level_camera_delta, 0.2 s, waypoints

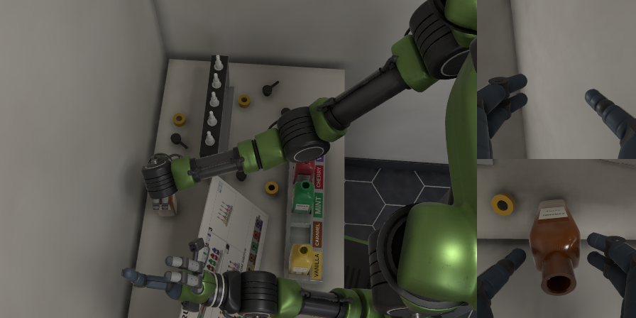R -233 1402 547, -14 99 -4, 5 -4 -100, 68, tips 0 -43 145, 12 41 147, -12 42 147. L -149 857 197, -47 -88 1, -88 47 2, 63, tips 0 41 146, 12 -40 147, -12 -40 146. Base. Camera 1548, -1 91 41, 100 1 0

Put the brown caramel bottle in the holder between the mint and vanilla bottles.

R500515500500500500501t500500501i500500500m500500500 L500500500500500500501t500499499i500500500m500500500 B500500500
